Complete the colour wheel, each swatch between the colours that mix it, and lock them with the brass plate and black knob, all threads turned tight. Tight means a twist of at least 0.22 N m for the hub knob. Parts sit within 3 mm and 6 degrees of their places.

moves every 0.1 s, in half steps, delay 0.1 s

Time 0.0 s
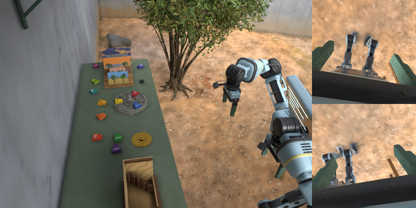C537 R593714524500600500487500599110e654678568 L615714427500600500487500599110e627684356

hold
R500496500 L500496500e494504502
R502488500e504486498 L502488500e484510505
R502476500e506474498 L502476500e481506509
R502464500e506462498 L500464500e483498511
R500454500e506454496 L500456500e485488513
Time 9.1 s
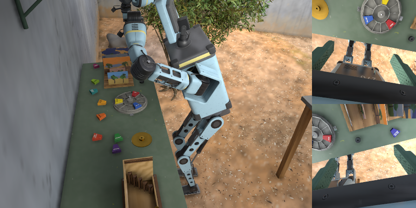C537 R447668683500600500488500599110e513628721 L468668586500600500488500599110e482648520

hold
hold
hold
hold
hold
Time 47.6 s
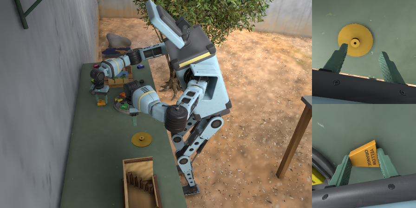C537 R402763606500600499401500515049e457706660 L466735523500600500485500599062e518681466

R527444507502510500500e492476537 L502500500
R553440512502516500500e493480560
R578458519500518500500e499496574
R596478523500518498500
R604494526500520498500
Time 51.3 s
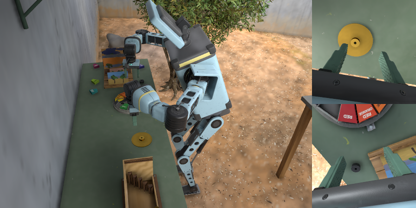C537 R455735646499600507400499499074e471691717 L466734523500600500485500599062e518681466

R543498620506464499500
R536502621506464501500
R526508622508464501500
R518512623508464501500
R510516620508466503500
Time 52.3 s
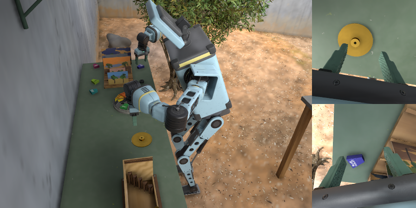C537 R466743710488598515422500438074e532684751 L466735523500600500485500599062e518681466

R480562584504480502500
R483550560
R490530533
R496514514500498500500
R498504502
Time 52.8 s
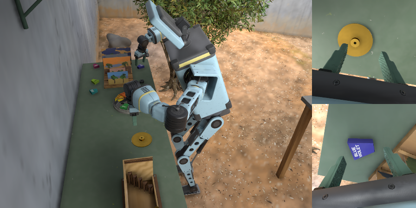C537 R462756730484597515431500427074e538682751 L466734523500600500485500599062e518682466

hold
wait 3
R498500498
hold
hold
hold
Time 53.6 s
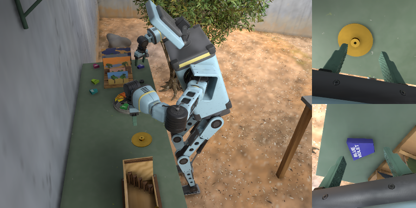C537 R461757730483597515432500427074e538683751 L466735523500600500485500599062e518682466

R502512500500504500500
R504524502500506500500
R504530502
R502526500
R500516500
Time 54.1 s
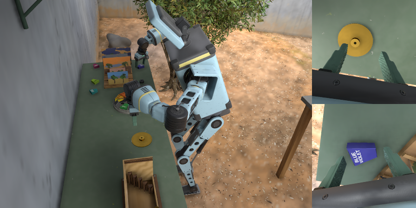C537 R462762730484597516430500429074e537683751 L466735523500600500485500599062e518682466

R500504500
hold
R500500500500500500464
R500500500
hold
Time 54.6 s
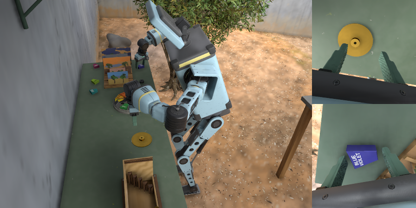C537 R462763730484597516430500429061e536683751 L466735523500600500485500599062e518682466

hold
hold
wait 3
R500478496
R501454488500502500500
R501436458500510500500
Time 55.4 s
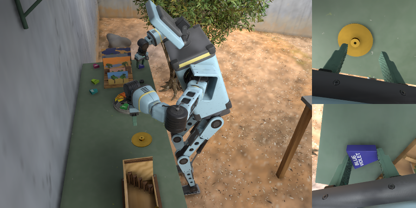C537 R462761730484597516430500428049e537683751 L466735523500600500485500599062e518682466

R503434424500516500500
R504450400500524500500
R503470388500530500500
R504484382500532500500
R506492380500534500500
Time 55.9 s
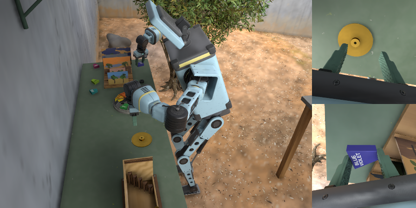C537 R463747709486597518419500442049e527685750 L466735523500600500485500599062e518682466

R506496380500536500500e374530459
R506496378500536500500e368524444
R506496378500534500500
R506500378498534498500
R506500378498536500500e384510404
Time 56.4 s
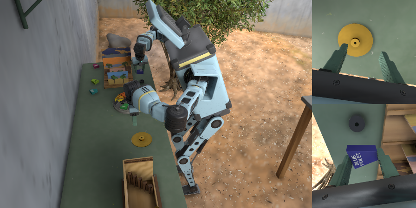C537 R464746677493597522405500470049e493693737 L466735523500600499485501599062e518682466

R506500378498536500500e393480397
R506500378500534500500e402462388
R506500380500534500500e419472386
R508500378498536502500e433490382
R508502376498536500500e446482379
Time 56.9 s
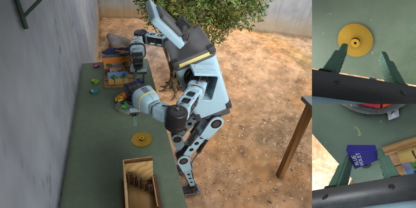C537 R465746645500597524400500501049e465690708 L466735522500600499485500599062e518681466

R508504380498534500500e459482381
R506504380498532502500e471496382
R506516380498528500500e479514385
R505522388500522500500
R505532422500512500500
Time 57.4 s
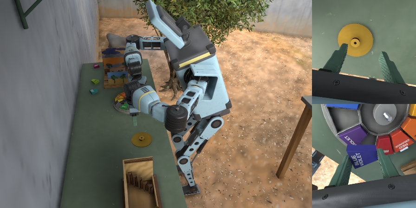C537 R467748612507597522405500532049e455689676 L466735523500600499485500599062e518682466

R503536456
R500526484
hold
hold
R500500500
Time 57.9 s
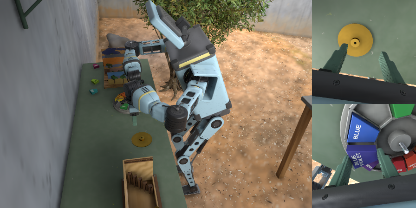C537 R468754600508597522407500537049e455693664 L466734523500600500485500599062e518682466

R500502500
R502510500
R504518502
R502520502
R500518500
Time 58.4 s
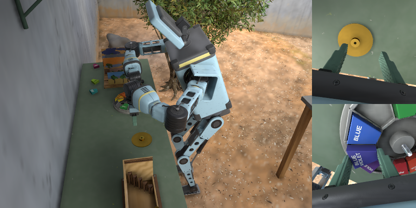C537 R468757601508597522407500537049e455694664 L466735523500600500485500599062e518682466

R500516500
R500514500
hold
R500502500
hold
R500502500500502500500
hold
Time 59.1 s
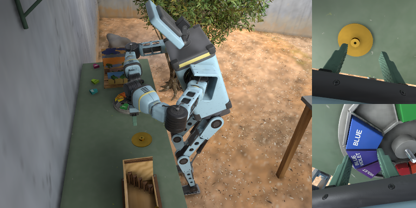C537 R468760600508597521407500537049e455697664 L466735523500600500485500599062e518682466

hold
R500502500500500500513
hold
hold
hold
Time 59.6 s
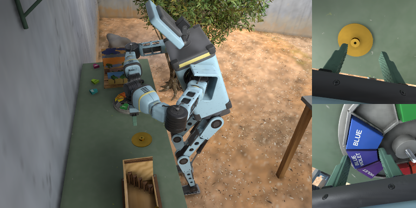C537 R468760600509597521407500537062e455697664 L466735523500600500485500599062e518682466

R500494500
R498474500
R490452501500506502512
R466434512500524500500
R441430523500544500500e498458538
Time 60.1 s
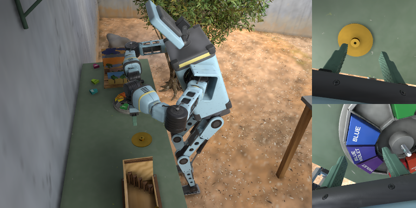C537 R468756600509597521407500538069e455694665 L466735523500600500485500599062e518682466

R422452531498564500500e500470548
R417480537498576502500e504490553
R415498540500584502500e504502551
R415504540500586502500e507504547
R417508543500584502500e507506543
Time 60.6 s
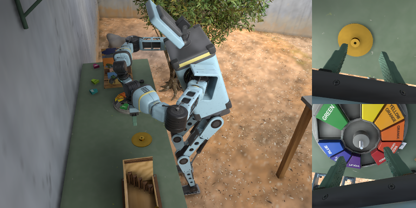C537 R448744609518598512446500584074e455688677 L466735523500600500485500599062e518682466

R417508543500582504500e508504539
R416512547500584502500e506506535
R414510546500586502500e506504531
R416510547500584502500
R416512549502584504500
